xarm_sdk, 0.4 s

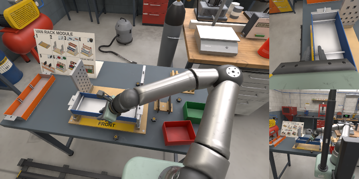R 282 366 107, 0 66 -75, 100 0 0, 26. Base. Camera 7 161 680, 62 9 -78, 14 -99 0
arm.set_servo_cartesian([282.2, 365.8, 107.0, 180.0, -41.5, 89.9])
arm.set_gripper_position(202)
base.move(0.0, 0.0, 0.0)

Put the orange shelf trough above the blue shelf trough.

arm.set_servo_cartesian([282.8, 362.6, 115.3, 179.8, -41.5, 90.0])
arm.set_gripper_position(230)
base.move(0.0, 0.1, 0.0)
